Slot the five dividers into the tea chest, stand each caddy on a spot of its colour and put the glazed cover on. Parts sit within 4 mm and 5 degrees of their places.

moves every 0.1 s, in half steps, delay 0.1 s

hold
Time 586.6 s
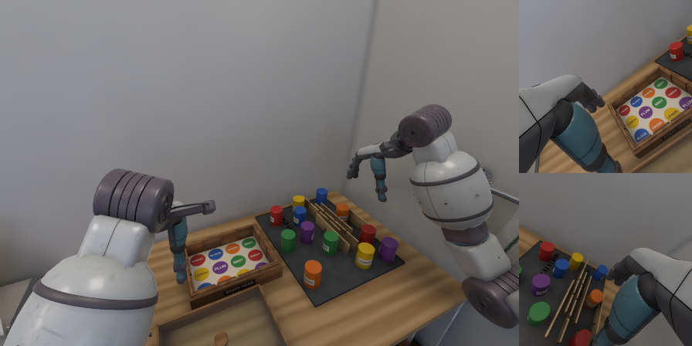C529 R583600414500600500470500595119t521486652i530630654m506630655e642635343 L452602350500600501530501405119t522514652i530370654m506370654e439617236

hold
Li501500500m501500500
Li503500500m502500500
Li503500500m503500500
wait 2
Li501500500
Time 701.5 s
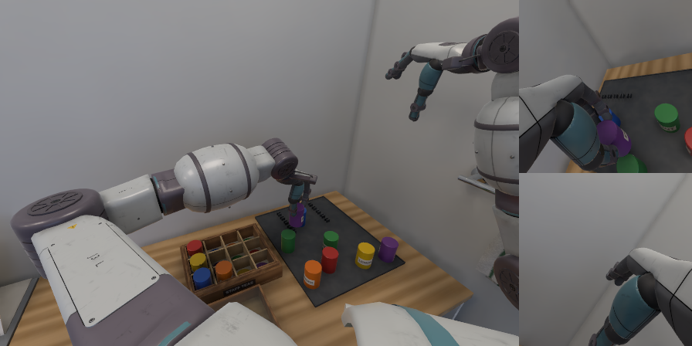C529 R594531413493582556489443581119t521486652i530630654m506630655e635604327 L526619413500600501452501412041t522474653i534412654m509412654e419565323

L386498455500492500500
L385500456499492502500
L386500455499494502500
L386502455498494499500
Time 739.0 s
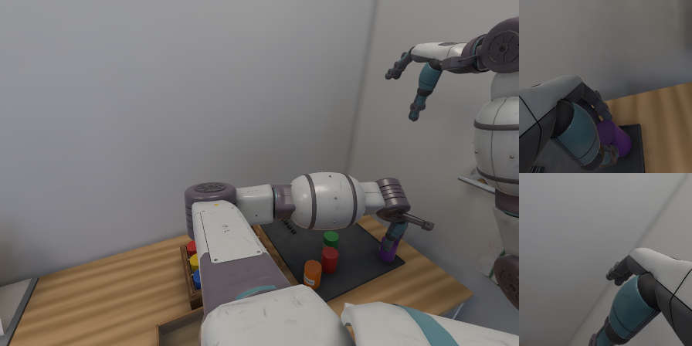C529 R594531413493582556489443582119t521486652i530630654m506630655e635604326 L604642397500600501433501425042t521474653i534412654m509411654e472581359

L449414497500494500500e453456490
L424422492498492499500e430456477
L405444490497492501500
L392460492499490502500
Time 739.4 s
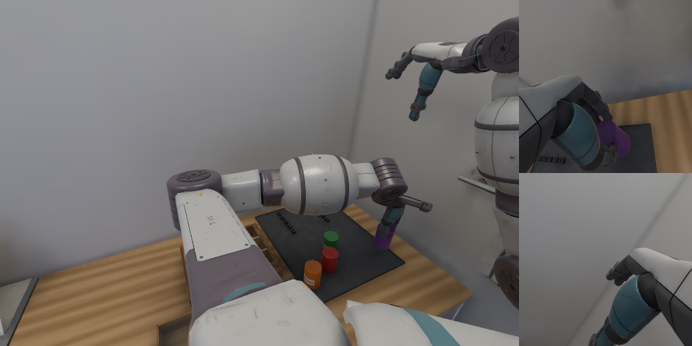C529 R594531412493582556489443582119t521486652i530630654m506630655e635604326 L595627396500600501436501423042t521474653i534412655m509411654e463573357

L387482489499488502500
L387492489499488502500e401482440
L387496489500490500500e408478435
L387496489499490502500e408476430
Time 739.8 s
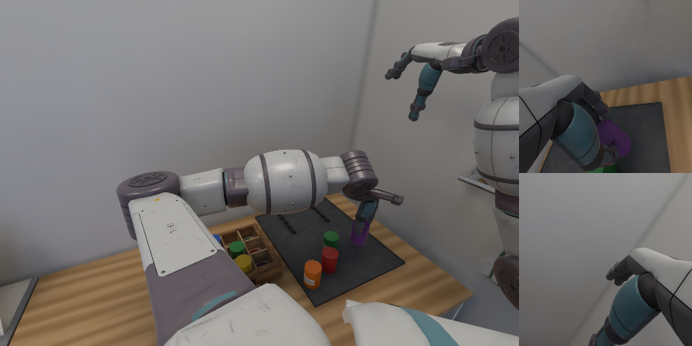C529 R594531413493582556489443581119t521486652i530630654m506630655e635604326 L573621393500600501442501419042t521474653i534412655m509411654e444569347

L385498489497488501500
L384498490497488501500
L384498490500490500500
L384498490500490500500
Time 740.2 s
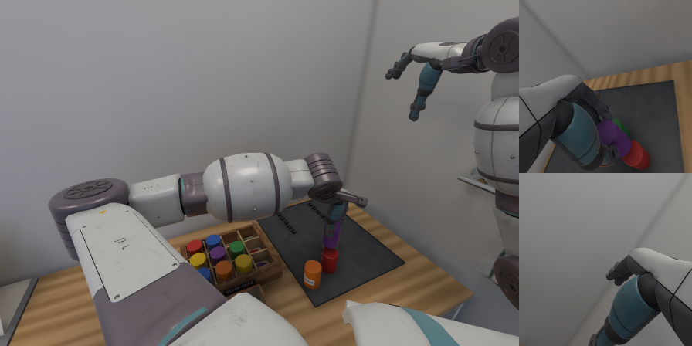C529 R594531413493582556489443581119t521486652i530630654m506630655e635604326 L550621391500600501448501415042t521474653i534412655m509411654e426565331

L385500489499488502500
L385498489499488502500
L387500489500488500500
L387500490500490500500
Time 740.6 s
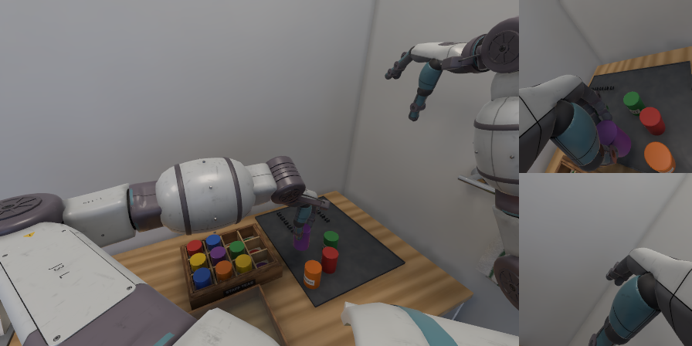C529 R594531413493582556489443581119t521486652i530630654m506630655e635604326 L527621388500600501455501411042t521474653i534412655m509411654e412560313

L396500490497490501500
L409500491497492501500
L429502495499492502500
L451504498
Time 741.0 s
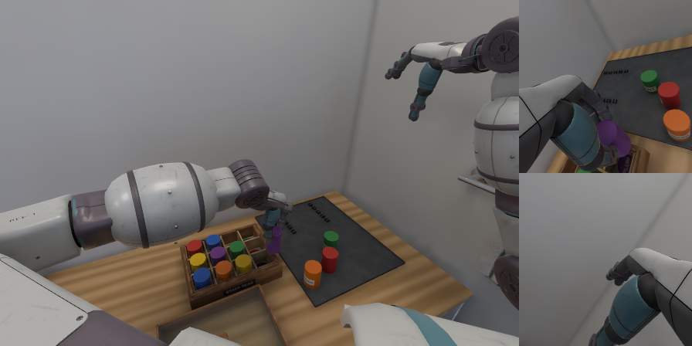C529 R594531412493582556489443581119t521486652i530630654m506630655e635604326 L506621386500600501461501408042t521474653i534412655m509411654e403554295

L473504499
L489502499500498500500
hold
hold
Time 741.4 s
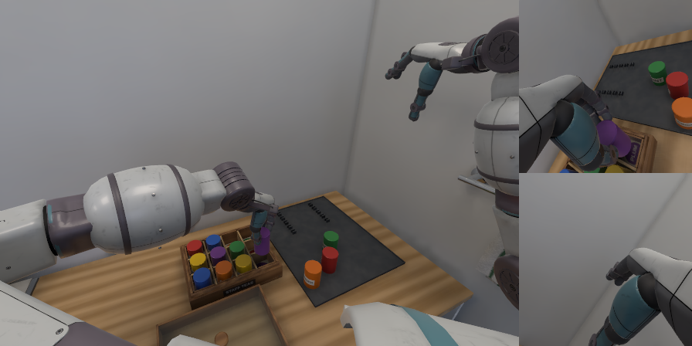C529 R594531413493582556489443581119t521486652i530630654m506630655e635604326 L499621385499600501463501407042t521474653i534412655m509411654e400552289

hold
L500520500
L500544500501502498500
L498566499
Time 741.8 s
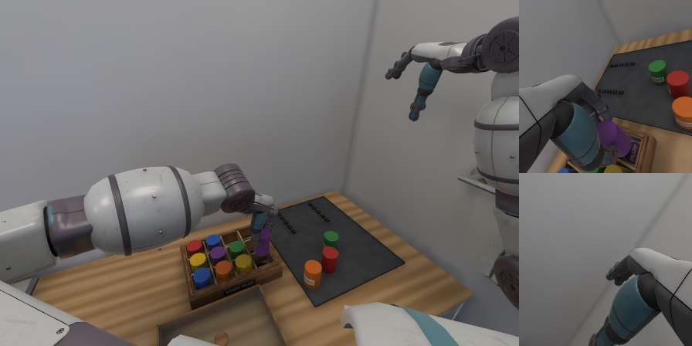C529 R594531412493582556489443581119t521486652i530630654m506630655e635604326 L499624385499600501463501407042t521474653i534412655m509411654e400552289

L498572499501500498500t502487498i499506499m500506499
L500572500t501496500i500502500m500502500
L501562498t500501500i500499500m500500499
L501546498m500499500
